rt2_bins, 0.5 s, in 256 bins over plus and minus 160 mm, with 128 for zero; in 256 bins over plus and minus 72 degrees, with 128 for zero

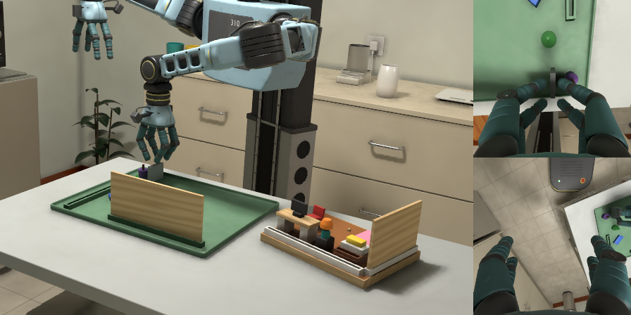R 432 -197 294, 0 0 -100, 0 100 0, 112, tips 19 -66 131, 19 66 131, -19 66 131, -19 -66 131. L 398 87 73, -1 1 -100, 28 -96 -1, 16, tips 19 16 131, 19 -16 131, -19 -15 131, -19 16 131. Base. Camera 1240 1401 577, -61 -73 -31, -78 63 6

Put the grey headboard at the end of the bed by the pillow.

0 128 128 128 128 128 128 0 128 128 128 128 128 128 128 128 128 128 128 128 130 128 115 126 127 128 215 128 129 128 128 127 128 128 127 128 128 129 128 128 128 128
